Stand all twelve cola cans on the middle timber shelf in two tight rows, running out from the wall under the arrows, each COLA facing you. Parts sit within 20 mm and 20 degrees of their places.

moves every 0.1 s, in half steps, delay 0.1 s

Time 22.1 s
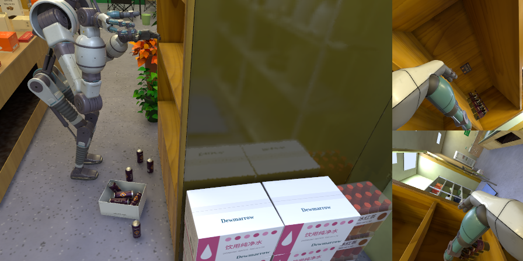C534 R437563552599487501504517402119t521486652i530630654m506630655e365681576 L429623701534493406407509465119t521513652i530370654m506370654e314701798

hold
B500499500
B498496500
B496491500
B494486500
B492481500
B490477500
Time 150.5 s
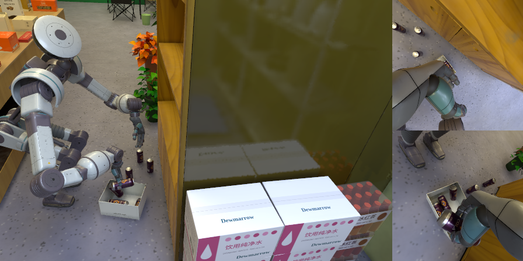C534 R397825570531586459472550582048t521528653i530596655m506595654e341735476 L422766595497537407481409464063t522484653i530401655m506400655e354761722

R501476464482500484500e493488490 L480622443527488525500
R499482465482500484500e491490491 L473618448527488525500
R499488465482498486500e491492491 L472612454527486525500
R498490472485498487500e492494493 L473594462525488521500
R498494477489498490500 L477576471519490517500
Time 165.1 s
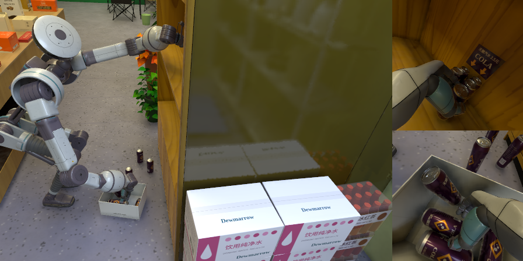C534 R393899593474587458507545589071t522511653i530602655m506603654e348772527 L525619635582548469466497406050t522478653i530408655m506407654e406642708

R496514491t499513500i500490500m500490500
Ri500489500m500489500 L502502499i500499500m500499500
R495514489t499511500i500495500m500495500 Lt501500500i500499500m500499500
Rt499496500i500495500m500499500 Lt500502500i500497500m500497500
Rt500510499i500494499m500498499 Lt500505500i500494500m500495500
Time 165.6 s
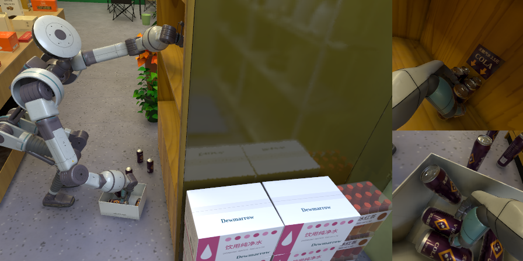C534 R393900593474587458507546589052t522518654i530590655m506591654e348772527 L525619635582548469466497406055t522481653i530405655m506405655e406642708

Rt500522496i500488497m500494498 Li500496500m500496500
Rt501533493i499482495m500491497 Lm500498500
Lt500499500
Rt501531494
Ri500483496m501492498
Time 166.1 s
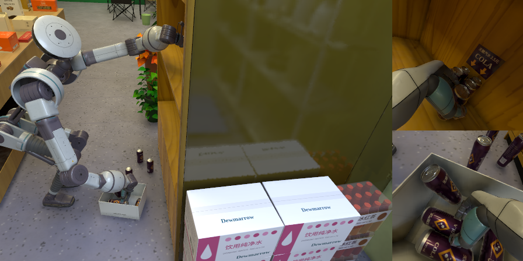C534 R393900592474587458507545589049t522520653i530588654m506589654e347772527 L525619635582548469466497406062t522484653i530401655m506400655e406642708

L503502501
hold
hold
L502502499
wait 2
R499494498 L495498503
R500480500500500500500 L486494507
R503462501 L472486511
R503444501 L458480515e489488527
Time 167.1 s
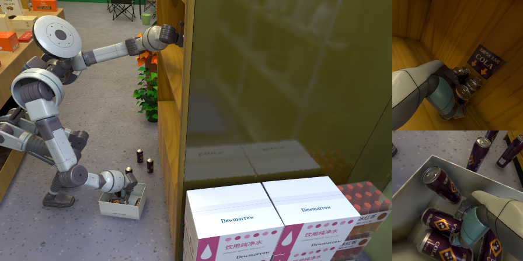C534 R392898592474587458508545589049t522521653i530589655m506591654e347772526 L524618636582548469466497406063t522484653i530401655m506400655e406642709

R502428499 L444476518498502501500e482488542
R500416500 L432478519497506504500e479490550
R501408502 L419484516493510508500e479502554
R503402501 L411488513492514511500e476504558
R502400499 L407496509489518514500e476512558
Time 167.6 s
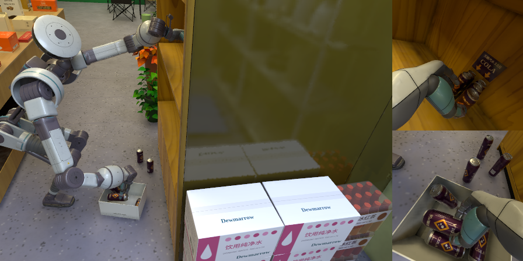C534 R393875593475587458508545589048t522521653i530589655m506591654e347765512 L504613640578549462460492408062t522484653i530401655m506400655e400641723

R500400500 L402502504485522516500e475514558
R498408501501498502500 L398508499483524519500
R496422500503494501500 L403510497484526518500
R497450499 L438506496491518513500
hold
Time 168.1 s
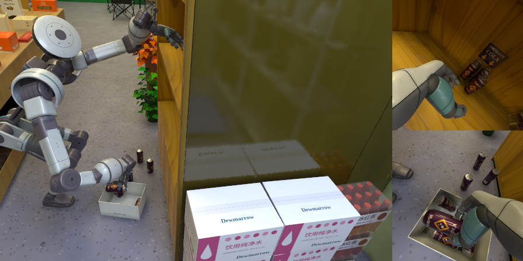C534 R392854592477588459506543590048t522521653i530589655m506591654e347758503 L481614640564552443447476419062t522484653i530401655m506400655e395646735

L498502496
hold
hold
hold
R500498500501500502500t503529493i499482495m500490497 L498498501
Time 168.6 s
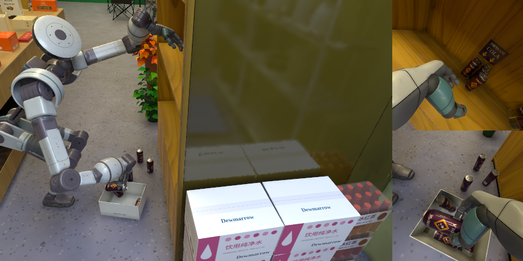C534 R392855592476588459506544590048t522521653i530589655m506591654e348759503 L481615639562553442446475419062t522484653i530401655m506400655e395646735

L498498501
hold
hold
hold
R492478502504494500500 L459504497493510508500e490510520
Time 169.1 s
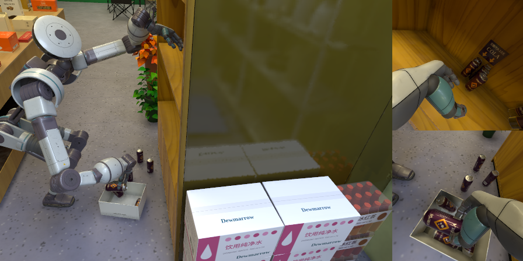C534 R392855592476588459506543590048t523522653i529589654m505591654e348758503 L480614640562553442446475419062t522484653i530401655m506400655e395646735

R483460501509486500500 L418510495487522515500e481518535
R476456500514478498500 L395510497484526518500e478524542
R471470500516472497500 L395514494487526519500e481526535
R471482500517468494500t501528494 L401520487489526519500e483524530
R474488501517466494500 L405528485490526520500
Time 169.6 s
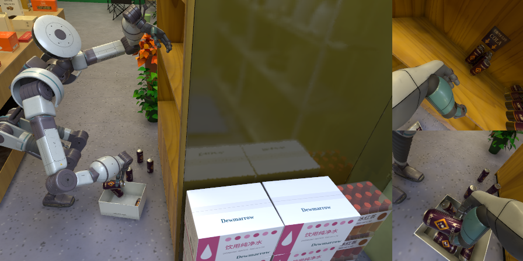C534 R386847593486593466488533594048t523521653i529589654m505591654e345754496 L456618637542553426437459434062t522484653i530401655m506400655e390651744

R478488504516466492500e500482480 L407534486491526522500
R480488505514464491500 L413544488493524523500
R485490505512464488500 L423560488497522521500
R487492506510464489500 L434572487499522521500
R492494506507464488500 L448584487500518520500
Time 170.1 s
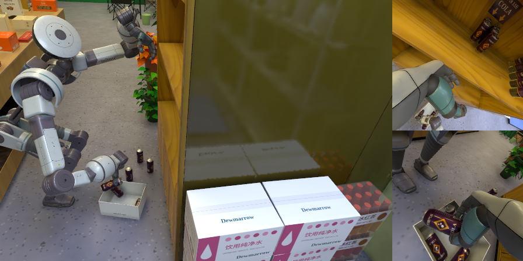C534 R382845594505597476461524589048t523521653i529589654m505591654e345751492 L435630633518554418434445450062t522484653i530401655m506400655e388661749

R497492508506462488500 L459592488502516519500
R498492510505462487500 L471600489504512518500e488552517
R499494512503462488500 L481604492505510515500
R499494512503462488500 L488606494507508514500
R498492514501462488500e520494506 L493608494508508512500
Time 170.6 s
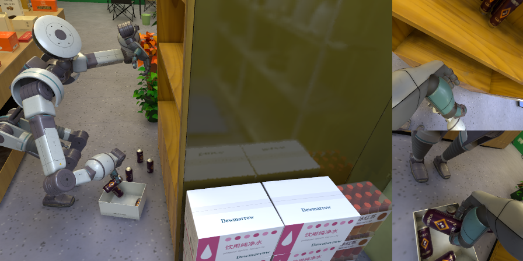C534 R383844597522596484439527575048t523521653i529589654m505591654e347750492 L427653631503557418437438454062t522484653i530401655m506400655e385672752

R498492514501462488500e521494508 L494606496510506511500
R501492515501462488500e521496508 L492606497510504511500
R499492516501462488500e519498508 L490604498511504508500
R500490518501462488500e519498508 L488606499511504508500
R497488521501462488500e520496510 L485606501512504507500
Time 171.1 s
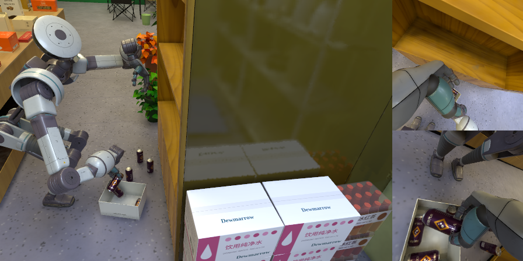C534 R383842601536593495421534551048t523521653i529589654m505591654e351749494 L425680630494563423440436452062t522484653i530401655m506400655e382685754

R496490520501462488500t500528494 L483606501512504507500
R497490521501462488500 L479602503512506507500
R494490520502462490500 L476602505511506508500
R493486523502460490500 L472602507511506508500e478534510
R493486523502460490500 L470602507512506507500
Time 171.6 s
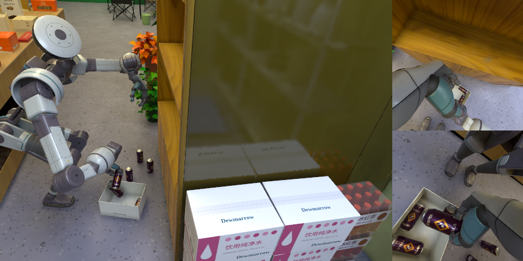C534 R382840607544589511412541522048t522521653i529589654m505591654e356748497 L420708631486570430443436448062t522484653i530401655m506400655e378696755

R490488527502462490500 L468598511513506509500
R491488528502462490500e526498517 L467600514511506510500
R489484529499462489500e528496518 L466598516511504510500
R489484527499460489500e526496518 L463598520511504510500
R486484531500460491500e523498520 L462596522510504513500
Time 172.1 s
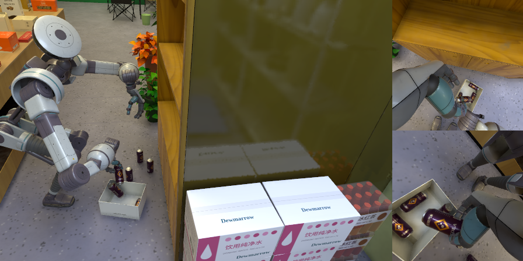C534 R380836615546585528413549492048t522521653i529589654m505591654e362748500 L411733635477575438445437445062t522484653i530401655m506400655e372705758

R487486533500462491500e524500522 L463598524511504515500
R485484534499462489500e525500526 L465596525509504515500
R483484535499460489500e526502527 L466596527509502515500
R480482538499460489500e528502531 L468596531509498518500
R479482539498462490500e530504535 L469596532509496520500
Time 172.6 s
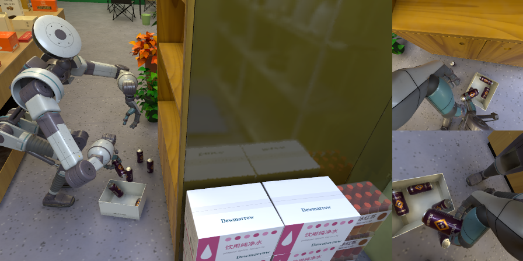C534 R376832625539581544428557460048t522521653i529589654m505591654e369748508 L401761642464576446454435440062t522484653i530401655m506400655e362715761

R478482542498462490500e530504541 L472598535508496523500
R477482540495462489500 L475598536507494525500
R476482542495462489500 L479598539507492525500
R474482543493462490500 L479600541506490526500e477524502
R472480544491462491500 L483600543505488529500e478522501
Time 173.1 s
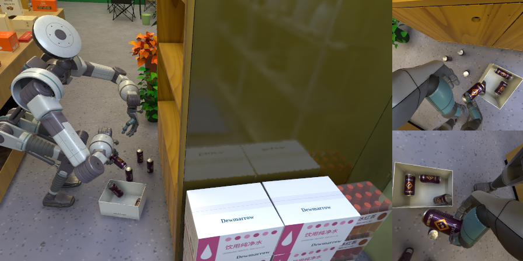C534 R370829635531579553448560439048t522521653i529589654m505591654e375749517 L394783651452570448470431434062t522484653i530401655m506400655e356721762

R470480545490462489500 L486598544505486529500e479524499
R470480545490464489500 L487594542504486527500e482526495
R470484540489466492500 L489590538503486525500e486526493
R477484535489472492500 L492576535502486523500
R481488529490478494500 L494562529502488519500
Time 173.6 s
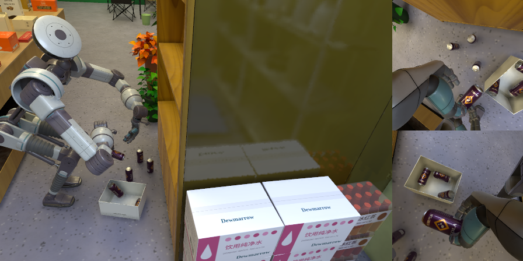C534 R362824646520582554475557422048t522521653i529589654m505591654e384750534 L391807661442558443496428431062t522484653i530401655m506400655e351727762

R483490521493484494500 L497542521502492513500
R489494514496488497500 L497528512502496508500
R494496507499494498500t499528494 L498514505502498504500
hold
hold
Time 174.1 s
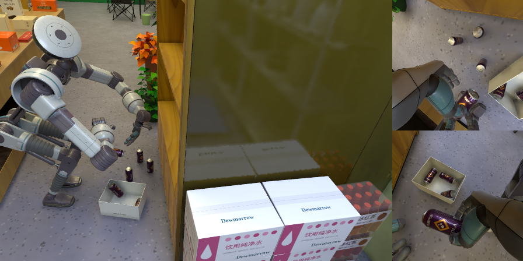C534 R359823650517584552486554417048t521521653i529589654m505591654e387751543 L390816665440553440507429430062t522484653i530401655m506400655e350731760

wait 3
L502500499
hold
Rt502528494
hold
hold
L495508498499498503500t500503500i500496500m500497500
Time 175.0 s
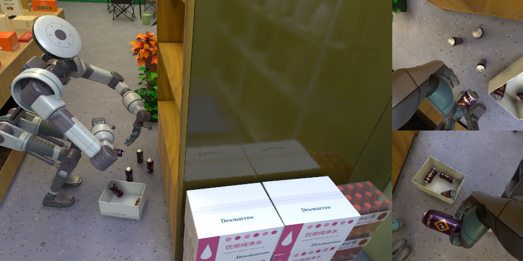C534 R359823650517584552486554417048t521521653i529589654m505591654e387751543 L390816665440553440507429430062t522484653i530401655m506400655e350731760

L486520493498496505500t500505500i500495500m500495500
L473534486495494509500
L466542479495494509500
L460544470495496509500
L459542464496496506500
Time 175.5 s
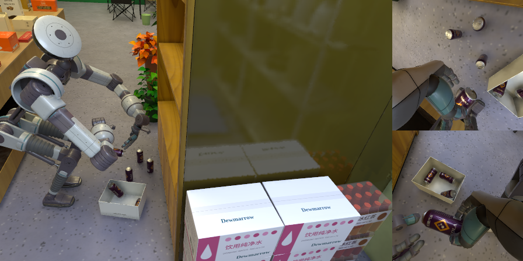C534 R359823650517584552486554417048t521521653i529589654m505591654e387751543 L384822661439548436513427432072t521488653i530396655m506396655e348735758

L463534464e495520485
L469526468
L481514478
L485510487
hold
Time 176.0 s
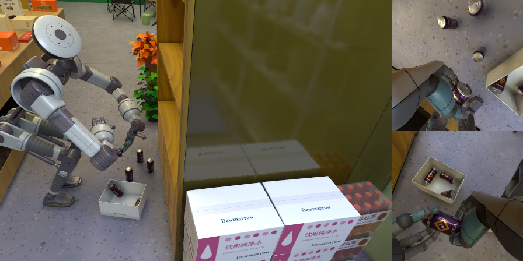C534 R359823650517584552486554417048t521521653i529589654m505591654e387750543 L376829654439546435516427434072t521488653i530396655m506396655e346740755

hold
Rt503528494 L500500500
hold
Lt500497500i500502500m500502500
Lt500493500i500505500m500505500
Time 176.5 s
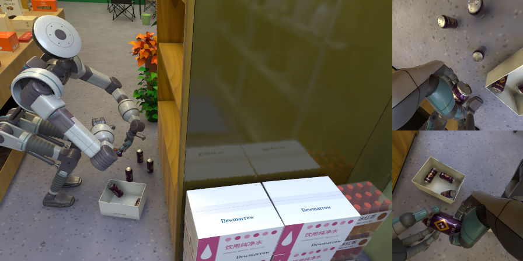C534 R359823650517584552486554417048t522521653i529589654m505591654e387750543 L376830653439546435516427434072t521488653i530396655m506396655e346740755

Lt500490500i500509500m500509500
Lt500489500i500510500m500510500
Lt500490500i500511500m500511500
Lt500502500i500501500m500500499
Lt501491499i500506499m500502499
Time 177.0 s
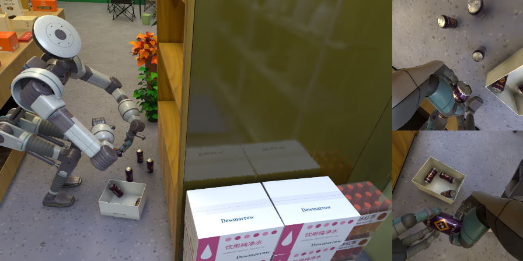C534 R359823650517584552486554417048t522521653i529589654m505591654e387750543 L376830653439546435516427434054t521480654i530406655m506406655e346740755

Lt502478496i499512497m500505498
Lt502469493i499518496m500509498
Lt502471493
Lt502469493i500521496m501511498
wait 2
Rt501522496i500486497m500492498 L500498500
Rt500507499i500495499m500497499
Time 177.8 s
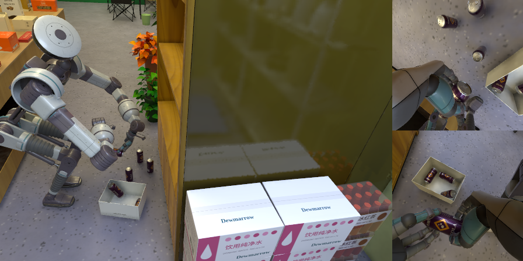C534 R359823650517584552486554417048t522521653i529589654m505591654e387750543 L376830653439546435516427434050t521477653i530407655m506407654e346740755

R500496500t500499500i500501500m500501500 L500496500
R500494500 L500496500
R500494500i500501500m500501500 L499494498
R499494498t500499500
R499494494t500497500i500503500m500502500
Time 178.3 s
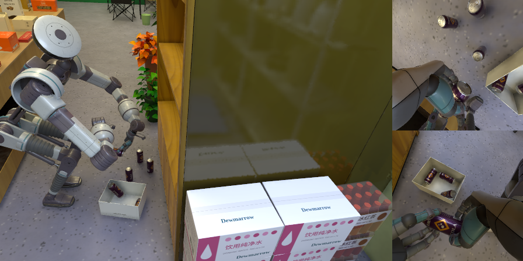C534 R359822650517584552486554417053t522519653i529591654m505593654e387750543 L376829653439546435516427434050t521477653i530407655m506406655e346740755

R498490490t500495500i500508500m500507500 L500498500
R494478483t500493500i500511500m501511500
R493466475t500494500i500510500m501510500
R497460466501504502500m501505500
R503462463499510503500m500501500e504482463 Lt504470493
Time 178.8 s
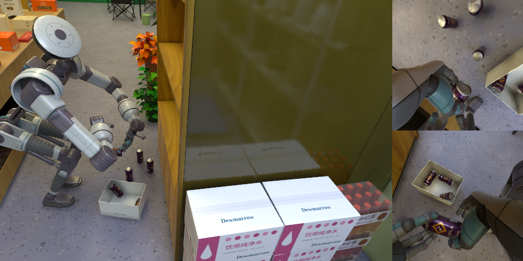C534 R358816646517584552486555417071t521512653i530603655m506605654e387749540 L376829653440546435515427434050t521477653i531407655m506406655e346740755

R510472464500514504500e501484464
R513484467500516504500e496488464
R519498471500520504500
R523510478500520504500t500501500
R524516484500520504500
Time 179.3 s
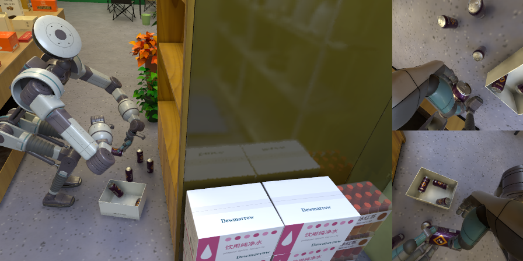C534 R361812637521584550472554420073t521511653i530604655m506605654e387745530 L376829653440546435515427434050t522477653i531407655m506406655e346740755

R521518488500516504500
R515514491500514504500
R515514491499512503500
R514512491499512503500
R514512493499512503500
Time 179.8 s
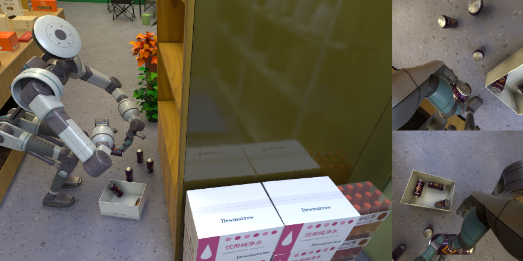C534 R366816634525585546460552425072t521512653i530604655m506605654e384746526 L376829653440546435515427434050t522477653i531407655m506406655e346740755

R516512492499512503500
R516512492499512503500
R514512491499512503500
R514512491501512502500
R516512492500512500500 L499492503497500499500
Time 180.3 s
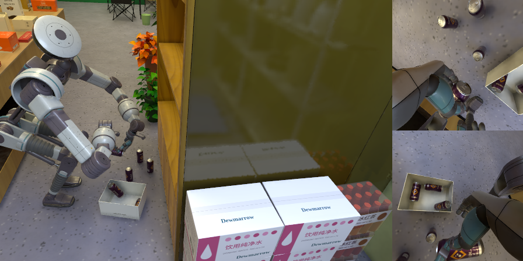C534 R370819632527586543451551429072t521512653i530604655m506605654e382746523 L376829653440546435515427434050t522477653i531407655m506406655e346740755

R516512492498512501500 L497482504496502495500
R514512493499512503500 L494462510493502490500
R514512491499512503500 L491442513491502485500
R515512491501512502500 L490416516488502479500
R516512492500512500500 L488400517484504476500e459438563
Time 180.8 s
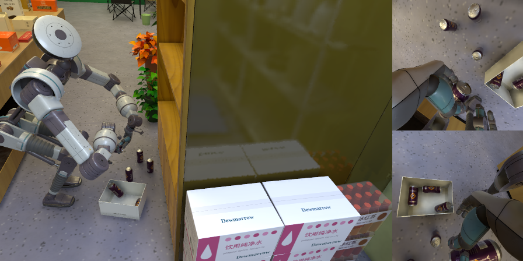C534 R374822630530587539443550435072t521512653i530604655m506605654e380747521 L375820655443548433507422438050t522477653i531407655m506406655e342736761

R515512491500512500500 L487388519484502475500e455428568
R514512491498512501500 L491384522484502475500e447424567
R515512491499512503500 L493380523484500475500e445424561
R516510492501512502500 L496388520483498479500e450426553
R510508493500508500500 L497428512490498487500
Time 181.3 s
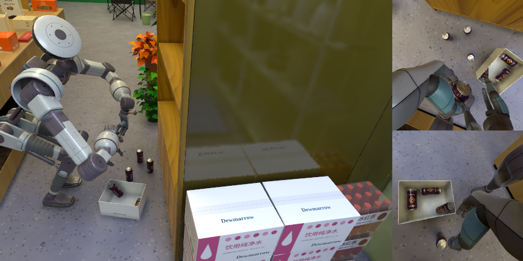C534 R378825628533587536435549441072t521512653i530604655m506605654e379747519 L372791660454551428487415448050t522477653i531407655m506406655e330719777

R503504496
L500498500
hold
Rt500502500i500498500m500498500 L503490501498500501500
R505504497500504500500t500501500i500499500m500500501 L506452508495498494500
